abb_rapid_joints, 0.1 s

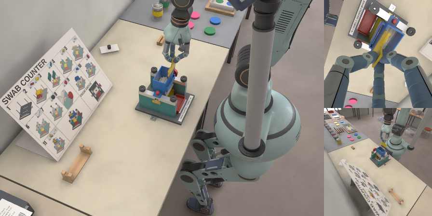R joints -9 -24 135 3 56 8, 238 54 251, 6 8 -100, 100 -1 6, 0, tips 0 -9 146, 5 5 145, -5 5 145. Torso joints 208. Base. Camera -44 876 1013, 23 -60 -77, -92 -39 2
MoveAbsJ [-9.2,-24.3,134.6,2.6,55.5,8.3], vmax, fine, tool0;
g_MoveTo 0.0;
Set_thumb [0.0,-8.6,146.2];
Set_index [5.3,5.3,144.7];
Set_middle [-5.2,5.3,145.3];
Set_torso [207.6];
Set_base [0.0,0.0,0.0];

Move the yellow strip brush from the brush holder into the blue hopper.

MoveAbsJ [-9.4,-23.0,137.0,3.2,51.8,7.9], vmax, fine, tool0;
g_MoveTo 22.2;
Set_thumb [0.0,14.6,131.0];
Set_index [-18.5,-10.7,124.7];
Set_middle [19.8,-10.8,123.4];
Set_base [0.0,0.1,0.0];
